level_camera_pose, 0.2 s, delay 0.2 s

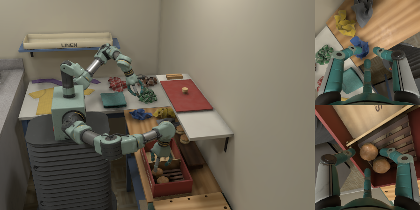R 49 1049 1258, -12 99 12, 66 17 -73, 67, tips 0 -41 147, 36 21 146, -36 21 147. L -87 925 1807, 37 93 4, 12 0 -99, 32, tips 0 24 146, 21 -12 146, -20 -12 146. Base. Camera 1156, 2 49 87, 100 -4 0
R512762564488599512566517427067t500500500i500500500m500500500 L478731702537593504512500401032t500500500i500500500m500500500 B500500500

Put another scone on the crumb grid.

R513761564490599510567514427067
